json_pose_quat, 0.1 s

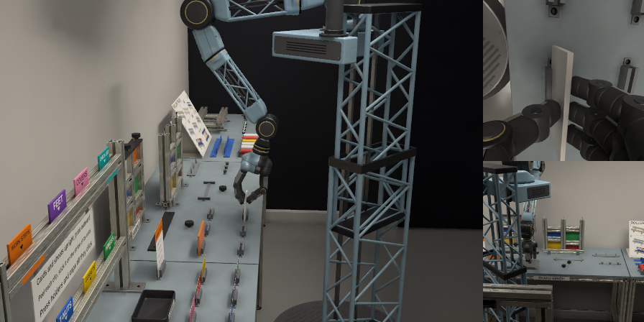R 273 249 859, 19 18 -96, 70 66 27, 2, tips 0 -14 176, 30 12 178, 0 11 178, -30 11 178. Base. Camera -1246 1716 1621, 70 -66 -28, -69 -73 1
{"arm": {"position": [0.273, 0.249, 0.859], "rotation": [0.054, 0.392, 0.910, 0.124], "gripper": 0.002, "thumb": [0.000, -0.014, 0.176], "index": [0.030, 0.012, 0.178], "middle": [0.000, 0.011, 0.178], "ring": [-0.030, 0.011, 0.178]}, "base": [0.000, 0.000, 0.000]}

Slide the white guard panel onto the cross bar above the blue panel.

{"arm": {"position": [0.273, 0.250, 0.864], "gripper": 0.000, "thumb": [0.000, -0.003, 0.171], "index": [0.030, 0.008, 0.176], "middle": [0.000, 0.005, 0.176], "ring": [-0.030, 0.006, 0.176]}}
